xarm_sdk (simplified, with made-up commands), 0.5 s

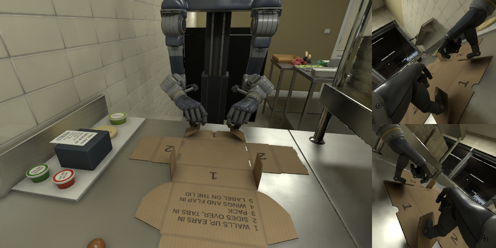R 457 -30 50, 37 34 -87, 64 59 50, 32, tips 21 14 107, 16 78 107, 6 44 74, -10 40 66, -22 39 60. L 453 93 50, 42 -26 -87, -75 45 -49, 31, tips 20 -15 107, 16 -77 108, 6 -44 74, -10 -40 66, -22 -39 59. Base. Camera 1102 37 404, -87 -16 -46, -18 98 0
right.set_servo_cartesian([456.7, -30.2, 50.1, 150.2, -0.1, 132.5])
right.set_gripper_position(284)
right.move_thumb(20.6, 14.0, 107.4)
right.move_index(16.1, 78.2, 107.4)
right.move_middle(5.9, 43.8, 74.2)
right.move_ring(-10.1, 40.4, 66.1)
right.move_little(-21.5, 39.4, 59.6)
left.set_servo_cartesian([452.6, 93.0, 50.4, -150.3, -0.1, -121.0])
left.set_gripper_position(273)
left.move_thumb(20.1, -14.6, 107.3)
left.move_index(15.9, -77.3, 108.0)
left.move_middle(6.2, -43.6, 74.5)
left.move_ring(-10.1, -40.3, 65.7)
left.move_little(-21.6, -39.5, 59.1)
base.move(0.0, 0.0, 0.0)

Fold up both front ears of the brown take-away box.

right.set_servo_cartesian([457.1, -13.7, 23.4, 150.1, 0.0, 132.4])
right.set_gripper_position(272)
right.move_thumb(14.4, 15.6, 106.3)
right.move_index(16.1, 78.3, 107.5)
right.move_middle(5.9, 44.0, 74.1)
right.move_little(-21.3, 39.5, 59.7)
left.set_servo_cartesian([454.4, 75.6, 24.0, -150.2, -0.1, -120.9])
left.set_gripper_position(268)
left.move_thumb(16.5, -14.4, 106.3)
left.move_index(15.5, -77.7, 108.4)
left.move_middle(6.2, -43.6, 74.6)
left.move_little(-21.3, -39.5, 59.2)
base.move(0.0, -0.1, 0.0)
